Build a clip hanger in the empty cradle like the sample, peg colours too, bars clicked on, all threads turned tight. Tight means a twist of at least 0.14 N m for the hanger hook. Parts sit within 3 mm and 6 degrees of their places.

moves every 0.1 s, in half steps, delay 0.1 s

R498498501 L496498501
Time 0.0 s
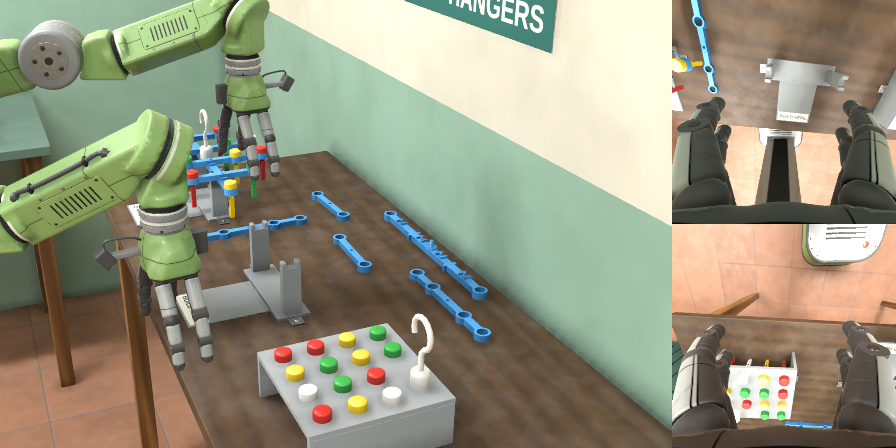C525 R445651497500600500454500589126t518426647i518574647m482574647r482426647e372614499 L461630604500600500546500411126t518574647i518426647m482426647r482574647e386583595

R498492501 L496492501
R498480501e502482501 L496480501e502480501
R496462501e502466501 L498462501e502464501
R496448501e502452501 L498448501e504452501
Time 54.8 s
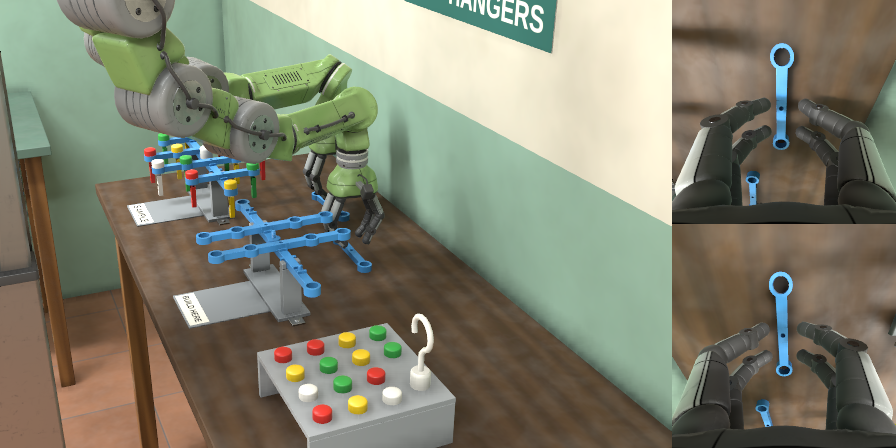C525 R507681633500600499406500465030t519477646i518523646m482523646r482477647e461607572 L497681692500600500590500543030t519523646i518477646m482477647r482523647e433611649

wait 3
L500498494
R499498496
hold
hold
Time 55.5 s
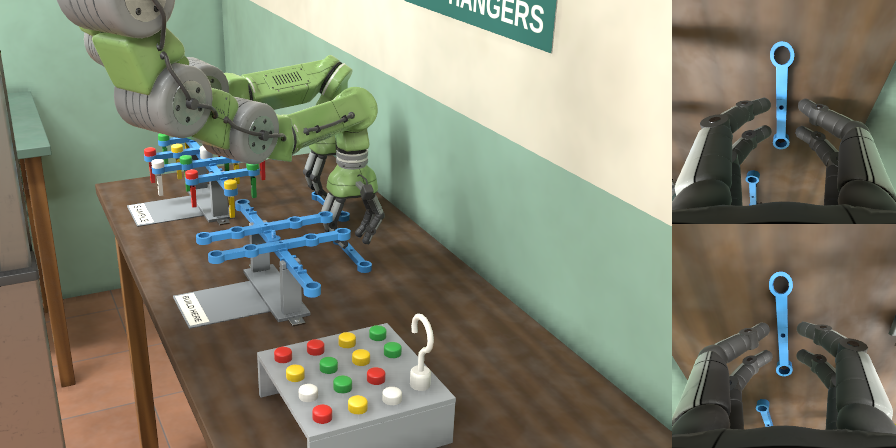C525 R507681633500600500406500465030t519477646i518523646m482523646r482477647e461607572 L498682692500600500590500543030t519523646i518477646m482477647r482523647e433611649

hold
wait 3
R499518502 L494516498
R498534506502498499500t500502500i500498500m500498500r500503500 L490534499t500498500i500502500m500503500r500497500
R499540504t500504500i500495500m500495500r500505500 L492542500t500496500i500505500m500505500r500495500
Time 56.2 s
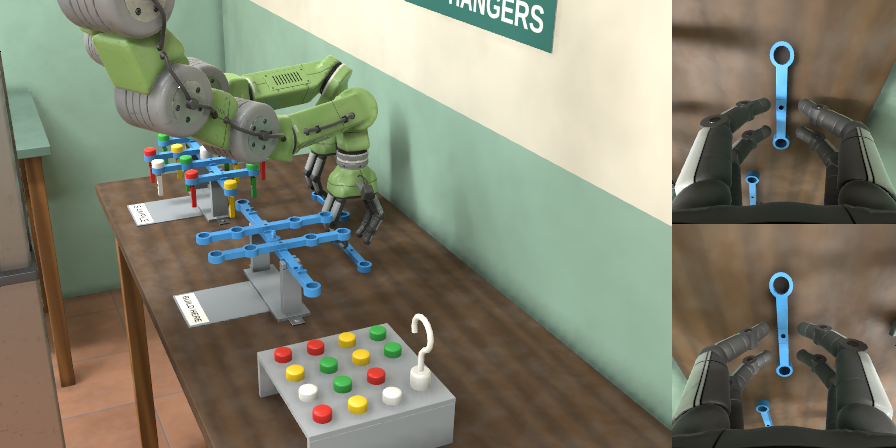C525 R507683633500600500406500465030t519477646i518523646m482523646r482477647e461607572 L497682692500600500590500543030t519523646i518477646m482477647r482523647e433611649

R498532499 L498532499t500496500m500505500r500495500
R499518498500500500500t500504500i500495500m500495500r500505500 L499518498t500496500i500505500m500505500r500495500
Rt500504500i500495500m500495500r500505500 Lt500496500i500505500m500505500r500495500
Rt500504500r500505500 Lt500496500m500505500r500495500
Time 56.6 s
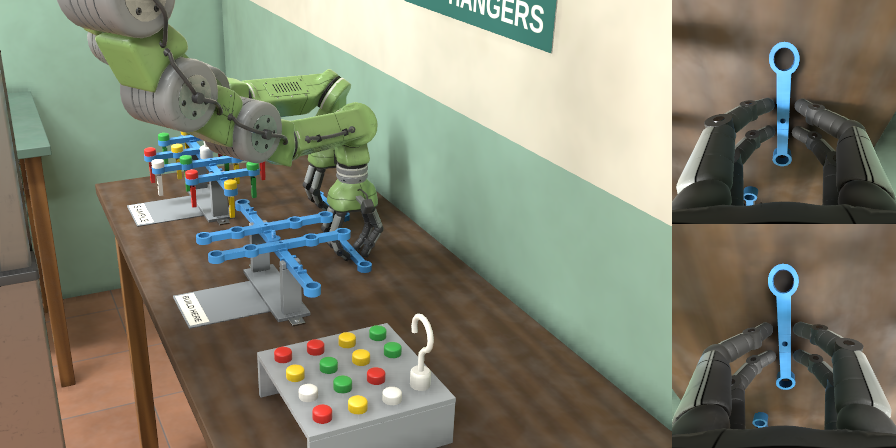C525 R507689634500600500407500464021t519481646i518518646m482519646r482482646e462607574 L497689692500600500590500543021t519519646i518482646m482482647r482518647e434611649

Rt500504500i500495500m500495500r500505500 Lt500496500i500505500m500505500r500495500
Rt500504500i500495500m500495500r500505500 Lt500496500i500505500m500505500r500495500
Rt500504500m500495500r500505500 Lt500496500i500505500m500505500r500498500
Rt500507497i500489495m500488495r500512495 Lt500493497i500512495m500512495r500488495
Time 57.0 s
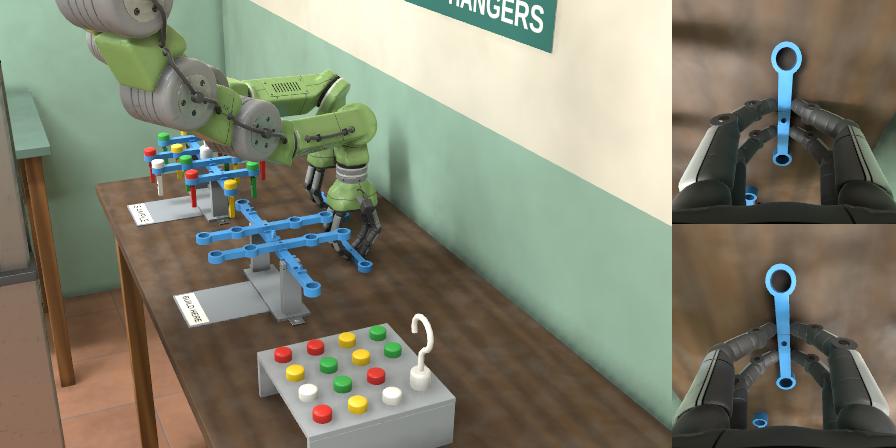C525 R507689634500600500407500464012t519486646i518514647m482514647r482486647e462607574 L496689692500600500590500543012t519514646i518486647m482486647r482514647e434611649

R499500496t500525486i500464477m500464477r500536477 L497500495t500475486i500536477m500537477r500463477
R499480496t500538472i500449454m500449454r500551454 L498480493t500462471i500551454m500551454r500448453
R500450494t500541466i500447446m500446446r500554445 L498454485502498501500t500459466i500553446m500554446r500446445
R504418485500506500500t500540468i500447448m500447448r500553447 L499436460502484501500t500460468i500553447r500447446
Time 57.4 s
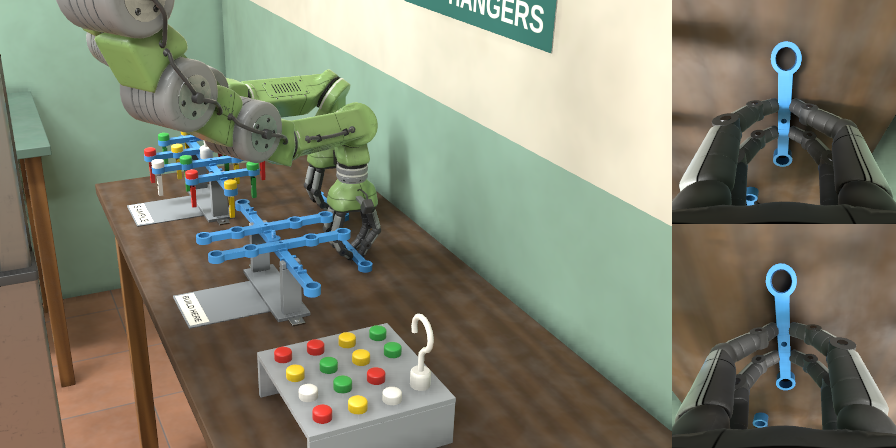C525 R507688634500600500407500464007t519488645i518512645m482512645r482489646e462607573 L496688692500600500590500543007t519511645i518488645m482488646r482511646e433612649

R513400470500516500500 L497432432500466500500t500461469r500447448
R524400453500542500500t499538470r500552449 L497436418500440500500t500462470r500448449
R533414437500568500500i500446447 L500442415500420500500
R538428419499582502500 L502442405498408501500
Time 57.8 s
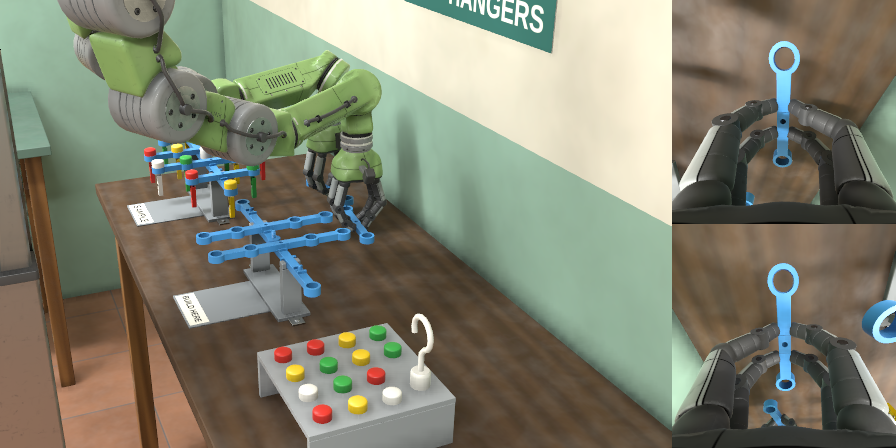C525 R510670629501600501403501477006t519490644i518512645m482512645r482490645e461607568 L496676681501600501578499563006t519510644i518488645m482488645r482510645e429614642

R537436407498586501500 L502438392498404501500
R530446396498588501500 L500434384498404501500
R523456392498588501500 L498434383498406499500
R518466387498586501500 L498438391498412499500
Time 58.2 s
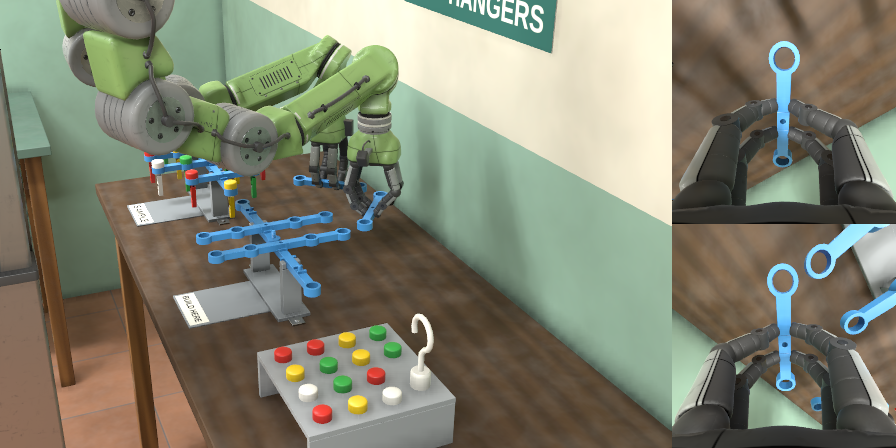C525 R517657611500600501406500534006t518490644i518512645m482512645r482490645e461607559 L497664661500600501524499597006t519510644i518488645m482488645r482510645e425616633

R514474385498584501500 L499446402498422501500
R508484392498576501500e496506472 L500460427498442501500e504482480
R506492408498564501500 L499474452498460501500
R503498432498548499500 L498488477499480502500
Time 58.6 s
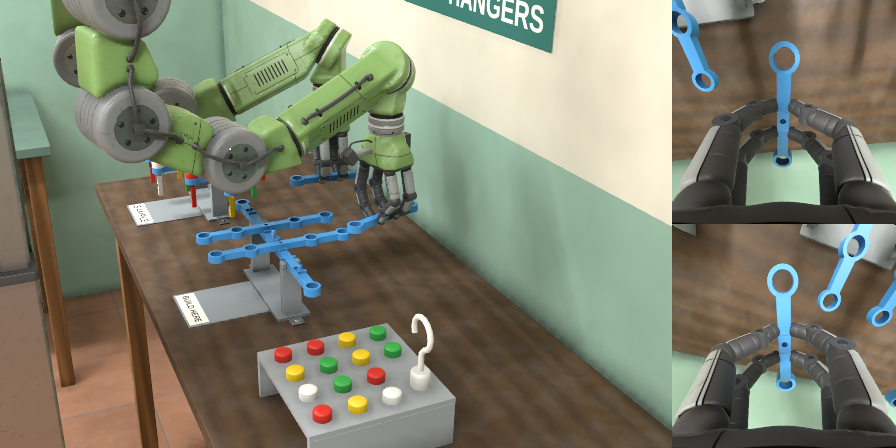C525 R520651589500600500440500580006t518490644i518512645m482512645r482490645e458610548 L497652641501600501471500596006t519510644i518488645m482488645r482510645e424614627

R499500452498534499500
R498498477
R498500491500506500500 L498498501498500499500
hold
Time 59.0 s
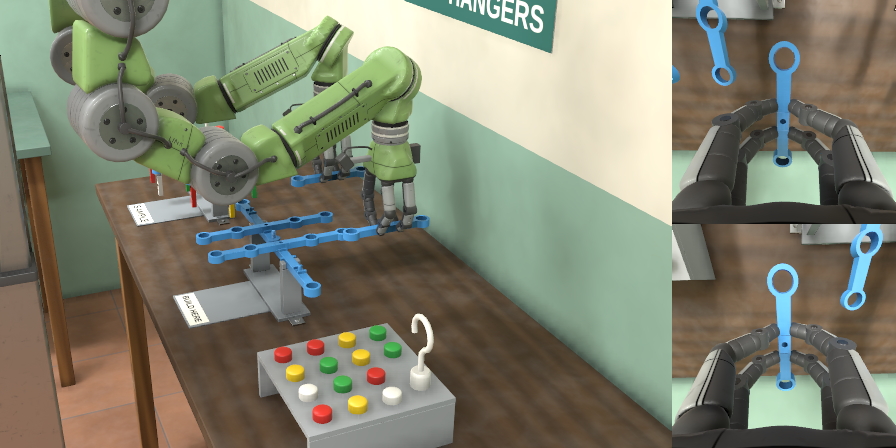C525 R521651579500600500462500593006t518490644i518512645m482512645r482490645e456611544 L497651639500600501463499593006t519510644i518488645m482488645r482510645e424613626

hold
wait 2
R498498501
hold
hold
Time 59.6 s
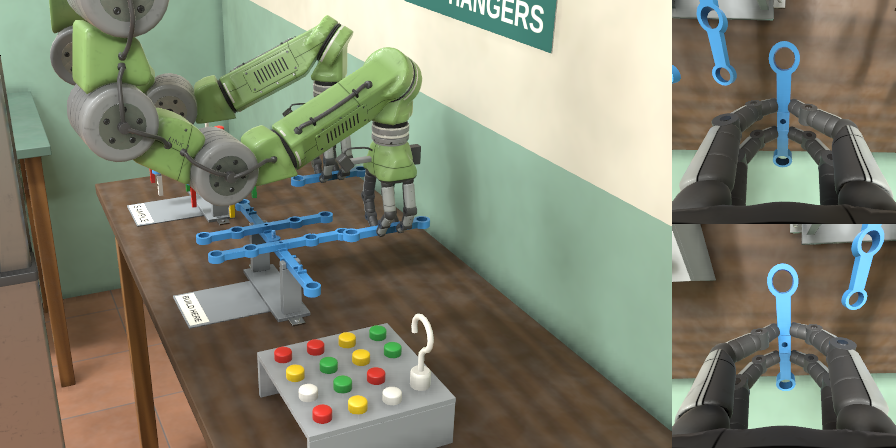C525 R521651578500600500463500593006t518490644i518512645m482512645r482490645e456611544 L497651639500600500463500593006t519510644i518488645m482488645r482510645e424613626

Lt499462471i500554446m500554446r500448450
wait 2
B496500500
B485500500
B469500500
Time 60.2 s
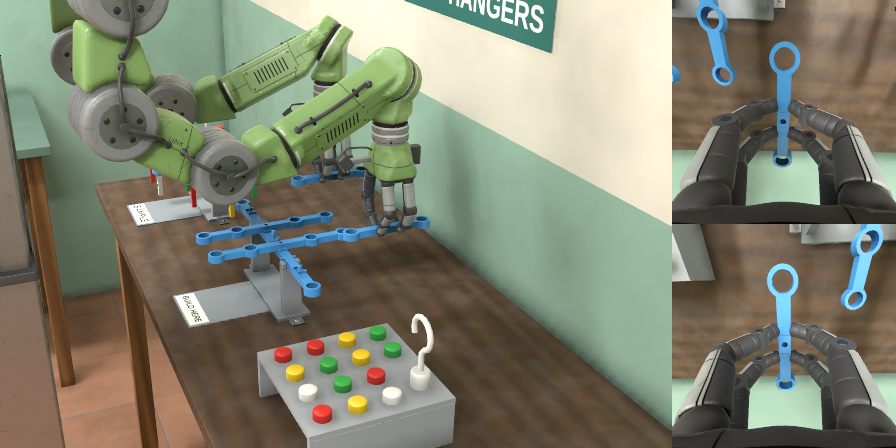C525 R521651579500600500463500593006t518490644i518512645m482512645r482490645e455611544 L496651639500600500463500593006t518510644i518488645m482488645r482510645e424613626

R488494497 B454500500
L483492495 B444500499
B440500499
B441501500
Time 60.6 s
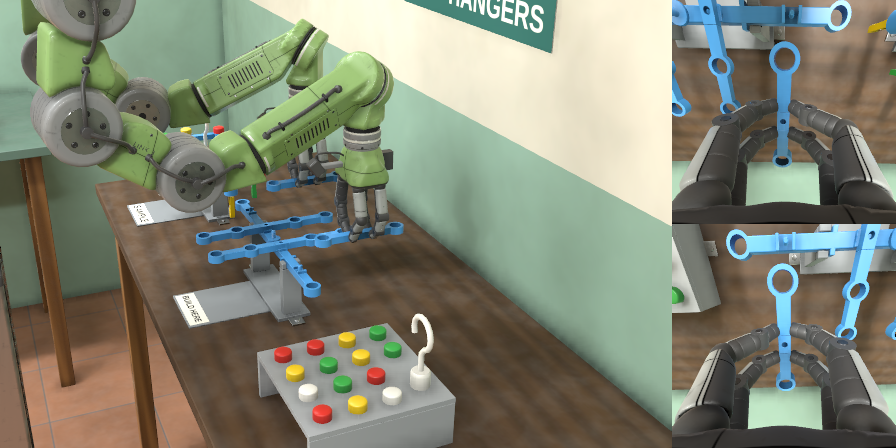C525 R506651573500600500463500593006t518490644i518512645m482512645r482490645e439612537 L482651633500600500463500593006t518510644i518488645m482488645r482510645e408613620

B450501500
B463500500
B480500500
hold
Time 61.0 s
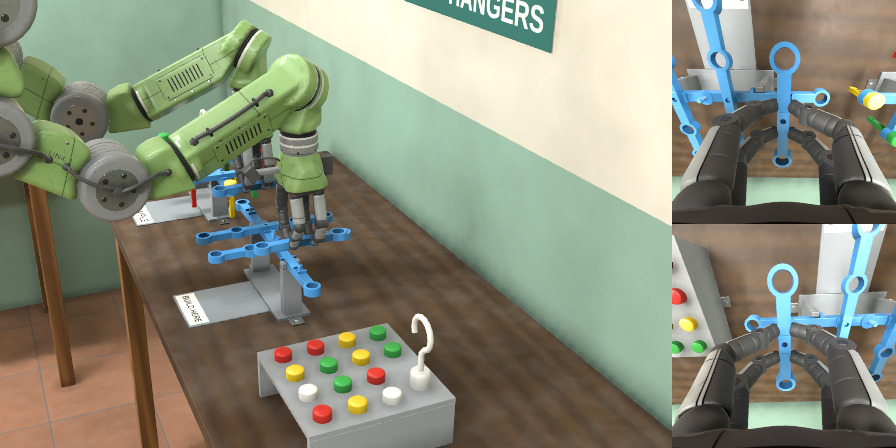C525 R484650564501600500463500593006t518490644i518512645m482512645r482490645e421611530 L460650624501600500463500593006t518510644i518488645m482488645r482510645e390613613

hold
hold
hold
Rt501538471m500447448
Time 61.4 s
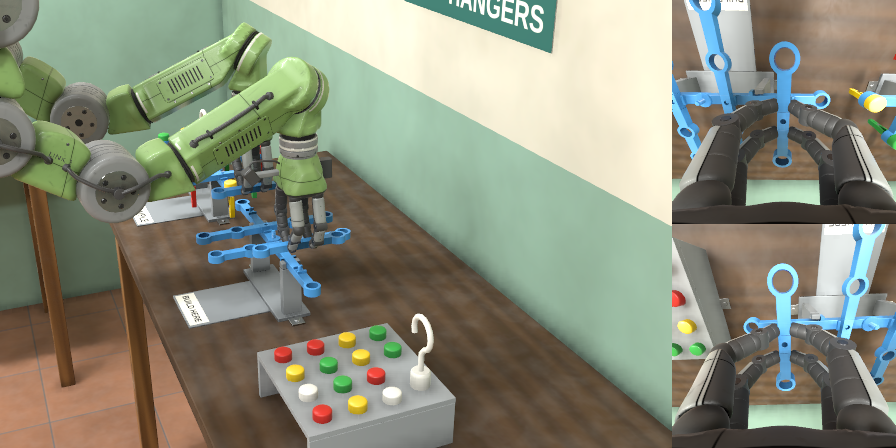C525 R486652565500600500463500593006t518490644i518512645m482512645r482490645e420611529 L461652625500600500463500593006t518510644i518488645m482488645r482510645e388613612

hold
hold
hold
hold
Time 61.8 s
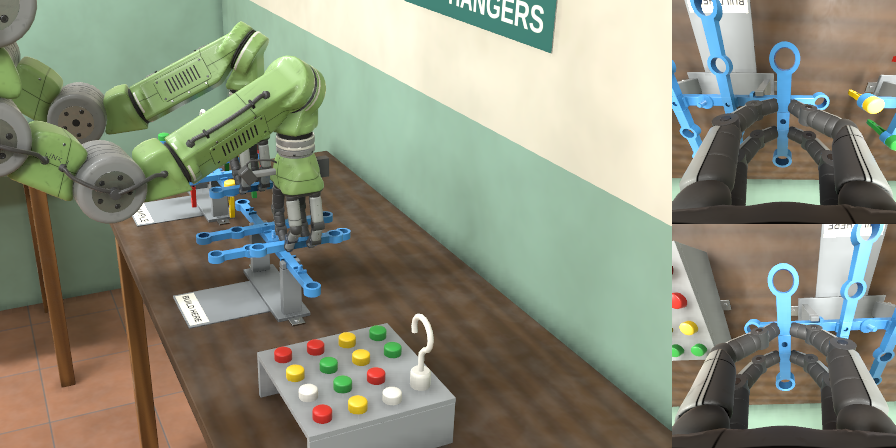C525 R484651564500600500463500593006t519490644i518512645m482512645r482489645e419611529 L459651624500600500463500593006t518510644i518488645m482488645r482510645e388613612

hold
R499504502 L499510502
R498510501 L497520503500498500500
R497514503500498500500 L496526505
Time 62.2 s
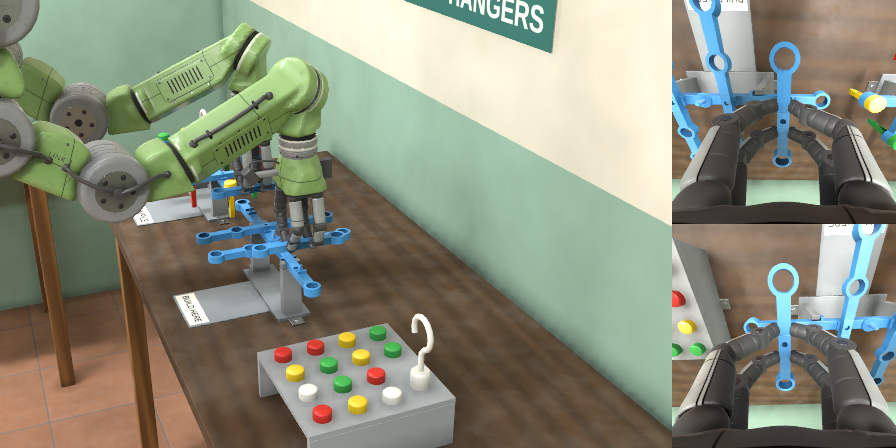C525 R485652564500600500463500593006t519490644i518512645m482512645r482489645e419612529 L461652625500600500463500593006t518510644i518488645m482488645r482510645e388614612

R501518504 L498526506
R503520505 L501518504
R501522504
R499514502
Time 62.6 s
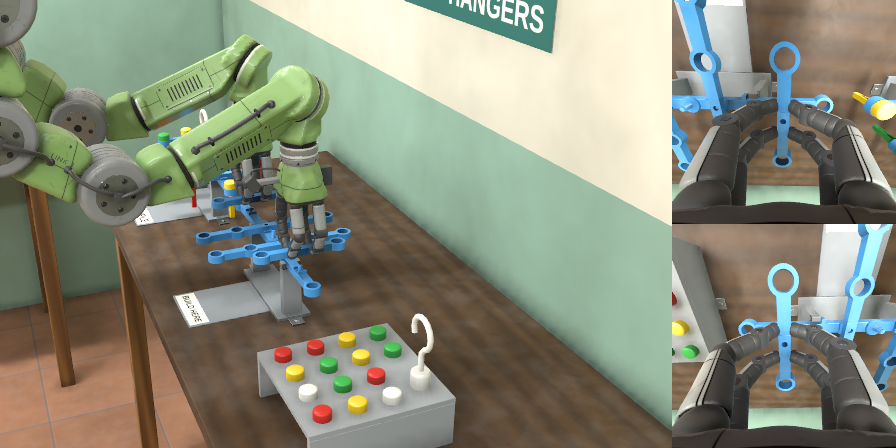C525 R485655565500600500462500593006t519490644i518512645m482512645r482489645e420613530 L460657626500600500462500593006t518510644i518488645m482488645r482510645e388616612

Lt501462472i500554445m500554445r500448451
hold
hold
hold
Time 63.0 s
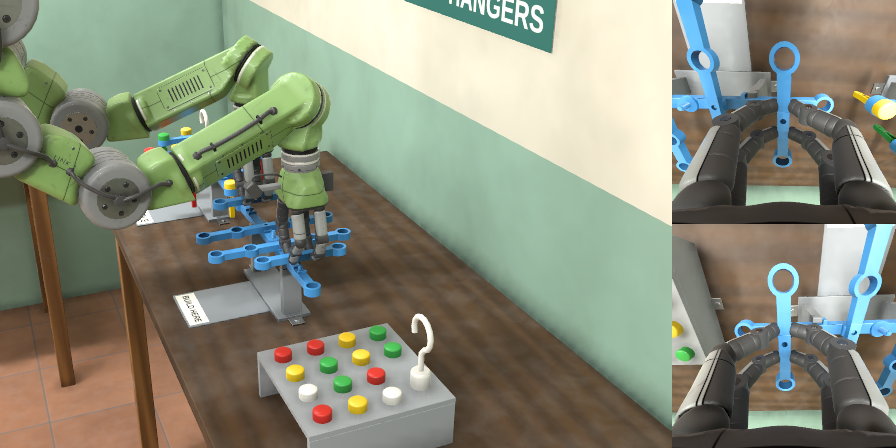C525 R485657566500600500462500592006t519490644i518512645m482512645r482489645e420614530 L461657626500600500462500593006t519510644i518488645m482488645r482511645e388616612

hold
hold
hold
hold
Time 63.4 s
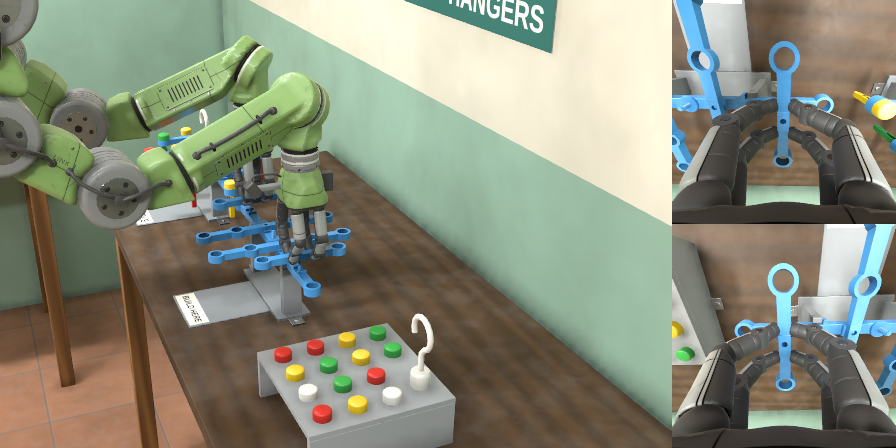C525 R485657566500600500462500592006t519490644i518512645m482512645r482489645e420614530 L461657626500600500462500593006t519510644i518488645m482488645r482511645e388616612

hold
Ri500446446
L498500501
hold
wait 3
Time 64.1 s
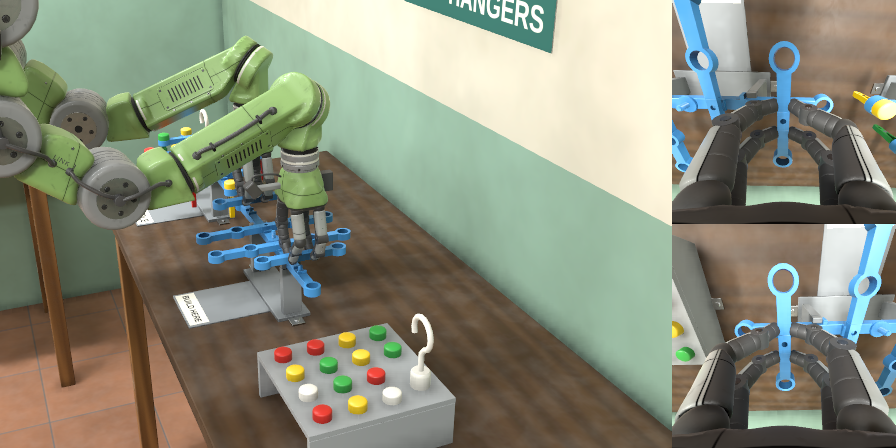C525 R485657566500600500462500592006t519490644i518512645m482512645r482489645e420614530 L461657626500600500462500593006t519510644i518488645m482488645r482511645e388616612

hold
R496504499500498500500 L492500498497500497500
R495510496 L487504496493500496500
R494508498 L488506497
R496504499 L494508498
R498504499 L498510499
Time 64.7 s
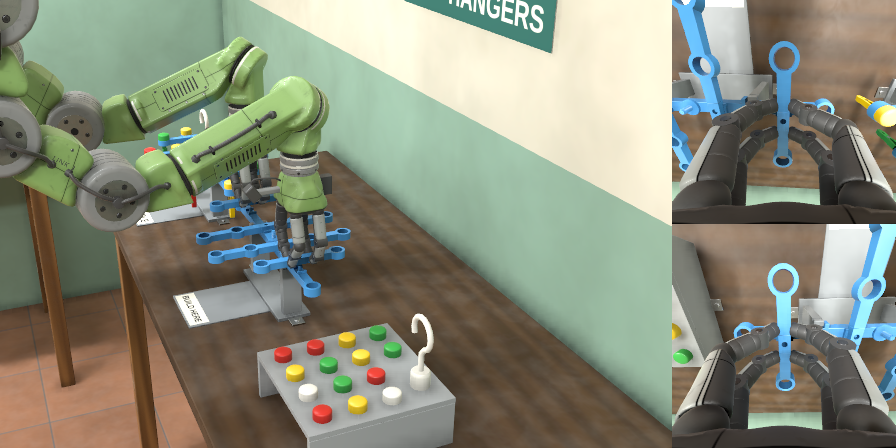C525 R485659565500600500461500592006t519490644i518512645m482512645r482489645e419615529 L459658625502600496462504592006t519510644i518488645m482488645r482511645e385617613

R498508499 L500510500
R498510499 L501510498
R498512499 L498512499t499463472i500554444
R498518499 L496518499
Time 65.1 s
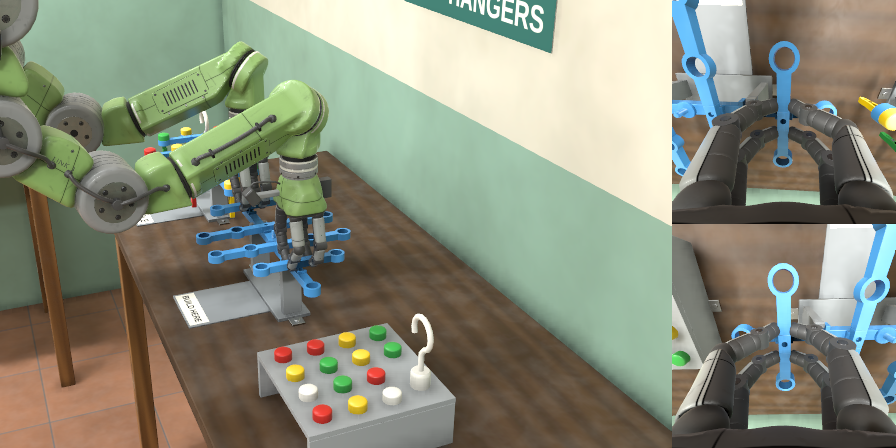C525 R485660565500600500461500592006t519490644i518512645m482512645r482489645e419616529 L459661625501600497462504592006t519510644i518488645m482488645r482511645e385618613

R498524499 L496524499
R498528499 L498526499
R498536499 L498536499
R498536499t499539469i500447449m500448450 L498536499t500461469i500553448m500553448r500448448
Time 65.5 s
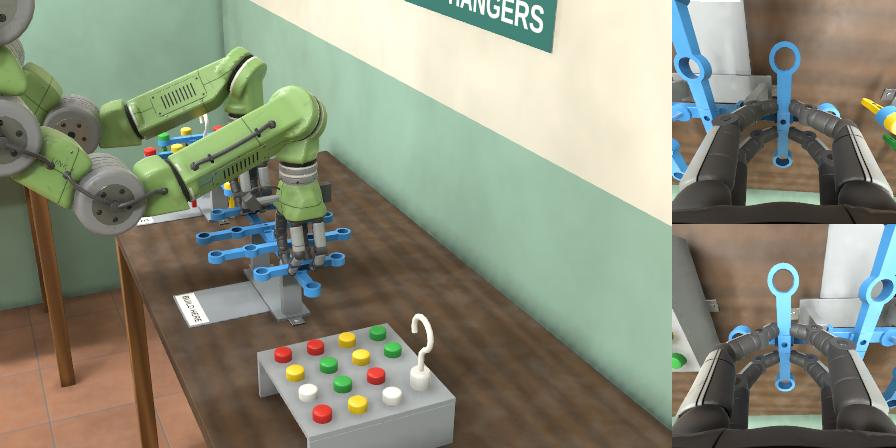C525 R485662565501600501461500592006t519490644i518512645m482511644r482489645e419616529 L459662625503600497462504592006t518510644i518488645m482488645r482511645e385619613

hold
R498534499
hold
hold
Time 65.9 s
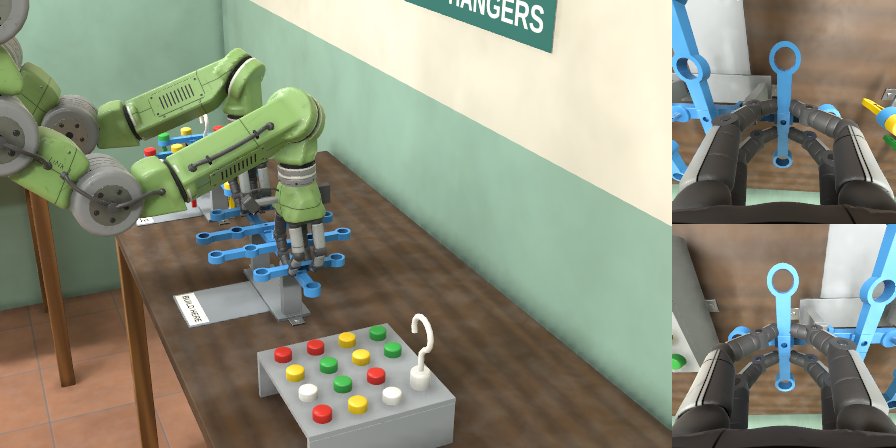C525 R485663565502600501461500592006t519489644i518512644m482511644r482489644e419617529 L459663625503600497462504592006t518510643i518488644m482488645r482511644e385619613

R498516499 L498516499
R498502499t500531479i500455466m500455466r500545465 L498500499t500469480i500545466m500545466r500455466
R500498500t500512495i500481492m500482492r500519492 L498498499499500504500t500488495i500519492m500519492r500482492
R498498499t500499500i500499500m500499500r500501500 L498496499t500501500i500501500m500501500r500499500
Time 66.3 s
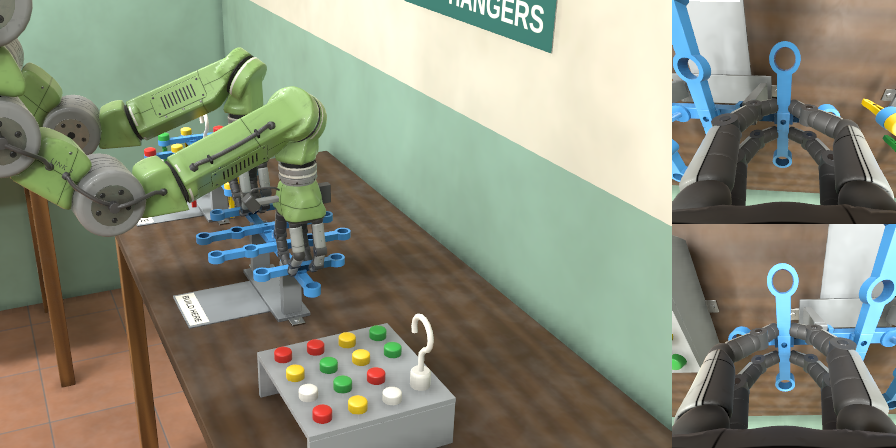C525 R485662565500600500461500592006t519489644i518512644m482512644r482489645e419617529 L459663625502600497462504592006t518511643i518488645m482488645r482511644e385619613

Rt500499500i500501500m500501500r500499500 L496498499i500499500m500499500r500500499
R498498499t500499499m500501499 Lt500501499m500499499r500500499
R498494499t500499499i500501499m500501499r500499499 L498494499t500501499i500499499m500499499r500501499
R498486499t500495500i500506500m500506500r500494500 L498486499t500506500i500494500m500494500r500506500
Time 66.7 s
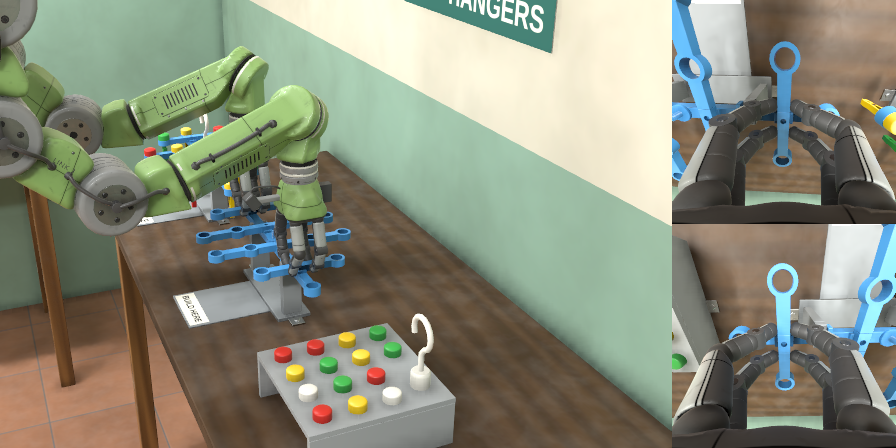C525 R485662565500600500461500592012t519486644i518514645m482514645r482486646e419616529 L459662625501600496462504592012t518513644i518486646m482485646r482513645e385619613

R498472499t500491502i500508501m500508501r500491501 L498472499t500509502i500492501m500492501r500509501
R497464495t500493502i500506501m500506501r500493501 L496464501t500503503i500499501m500500501r500502502
R499472483t500495502i500505501m500505501r500495501 L489464516t500500502
R501486469500494500500 L480472532500504500500t500497501
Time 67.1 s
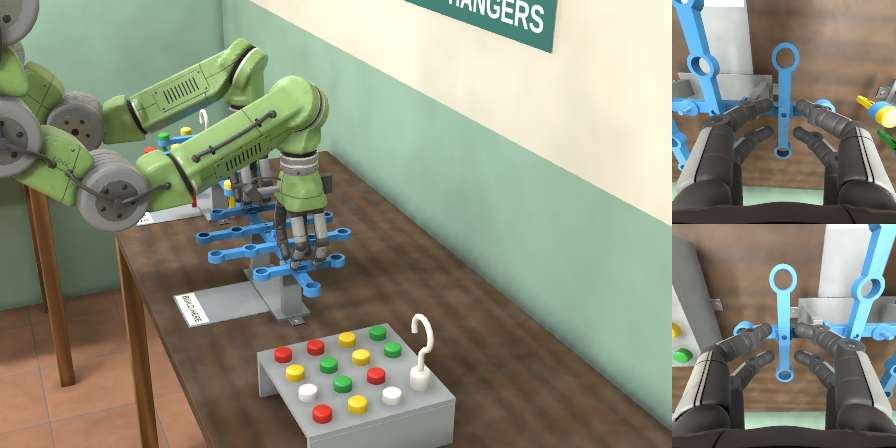C525 R485657565500600500461500592026t519479646i518521646m482521646r482479646e419615529 L459658625501600496462504592025t518521646i518480646m482480646r482520646e386617613

R502498457500474500500 L472482546500526500500t500496500i500504500m500505500r500495500
R504504449500450500500 L469484556502550501500t500495500i500504500m500505500r500495500
R504508443500428500500 L466486561502568501500t500495500i500504500m500505500r500494500
R505510439500416500500 L465484563502578501500t500495500i500504500m500505500r500495500
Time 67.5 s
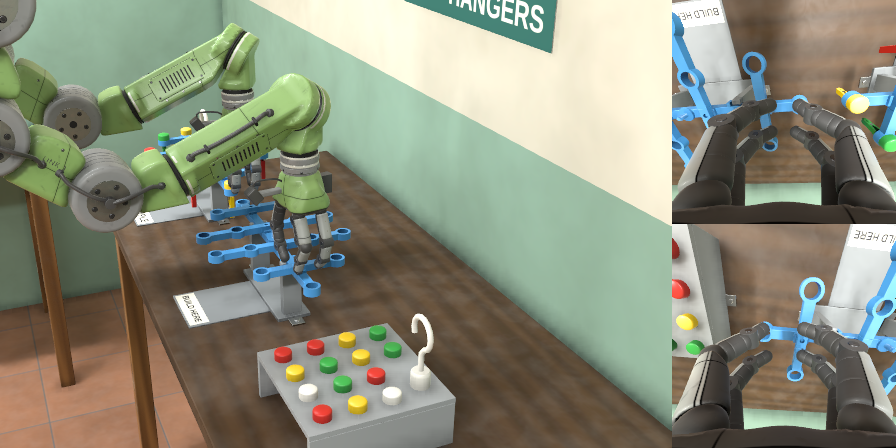C525 R486656557500600500446500584030t519477647i518523646m482523646r482477647e418614526 L455653634501600496479504598015t518516646i518485646m482486647r482515647e384614615

R505512433500412500500 L462484568504584501500t500496500i500504500m500503500
R505512424498410499500 L459482576504586501500t500491496i500513495m500513494r500487494
R506514423498410499500 L458484575502584499500t500475486i500535478m500535477r500464477
R507512425501412498500 L458484573502584499500t500497499i500505498m500505498r500494498
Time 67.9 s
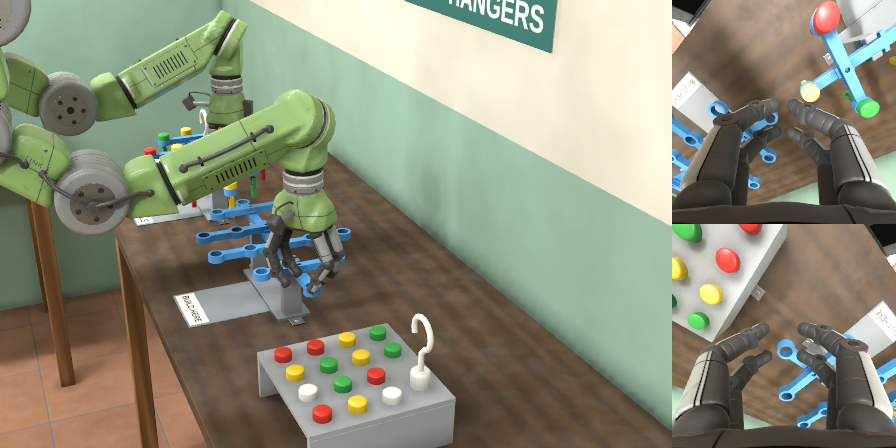C525 R487659544499600500408499538030t519477647i518523646m482523646r482477647e415612522 L447650648499600498534502594002t518509646i518491646m482492646r482508646e381609618

R507512433501414498500 L463486564502584499500t500495498i500508497m500510496r500489495
R504510443500420500500 L469486556502582499500t500502501i500498501m500500501r500499500
R502512449498438499500 L470488554502568499500t500504502i500495503m500495502r500505502
R504512451499460498500 L469488556502552499500
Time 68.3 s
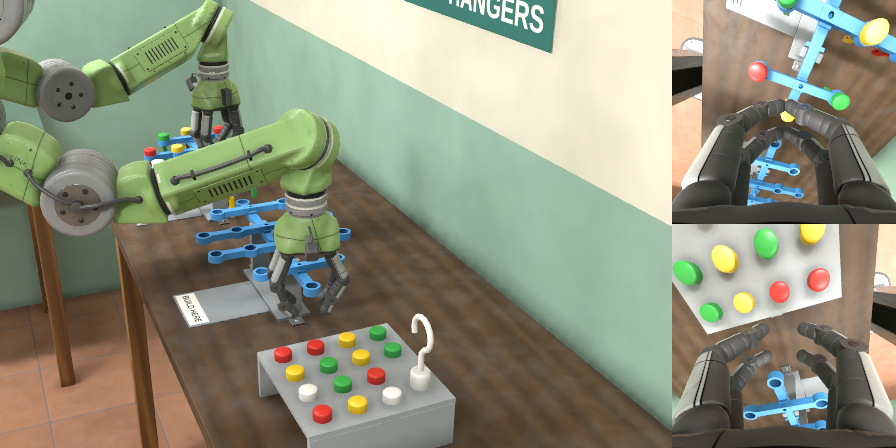C525 R489661530499600501402500479030t519477647i518523646m482523646r482477647e414611518 L440647662499600499580501559000t518507645i518494644m482494645r482506645e378604621

R502516463498482499500e497504495 L470492552502530501500r500504501e496476515
R500516479500494500500e501502496 L476494541e498484508
R500510494 L485498523e500492508
Lm500501500r500499500
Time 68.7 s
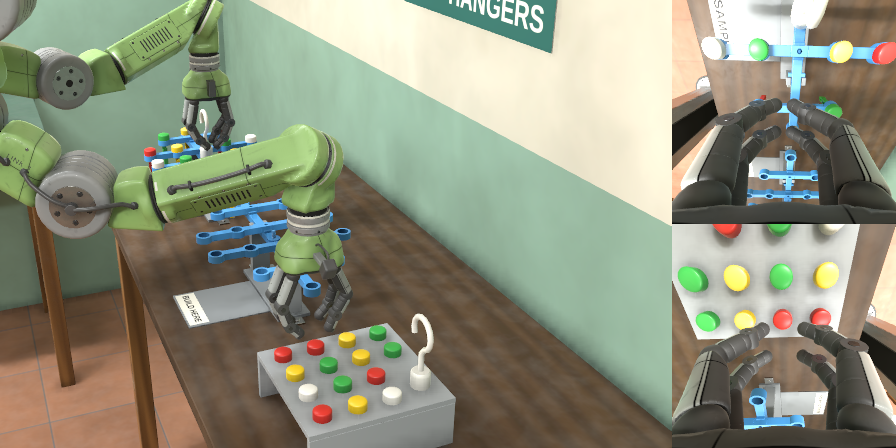C525 R490664523500600500408500462030t519477647i518523646m482523646r482477647e413611516 L435645672500600499592501538005t518510647i518490647m482489647r482510647e377600624

Lr500499500
Lt500499500i500501500
hold
hold
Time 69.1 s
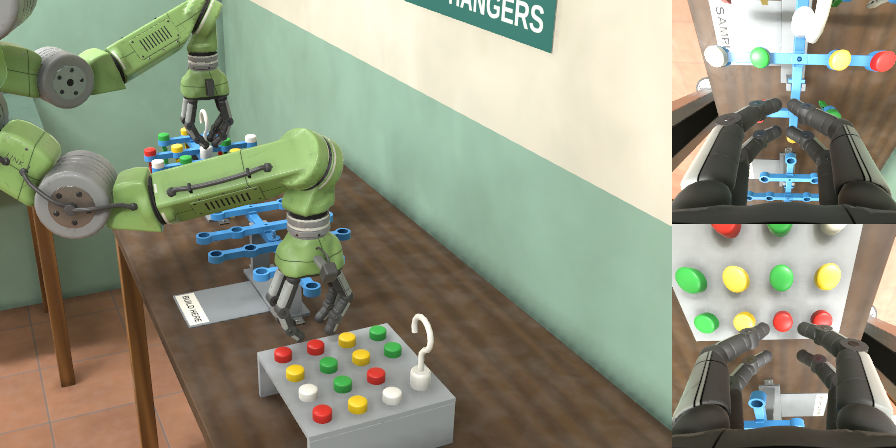C525 R489665523500600500408500462030t519477647i518523646m482523646r482477647e413611516 L434646673499600500592501538005t518510647i518490647m482490647r482510647e377600625

R499512498
R501526498t500503500i500498500m500498500r500503500
R500530500t500505500i500496500m500496500r500505500
R500524500r500505500
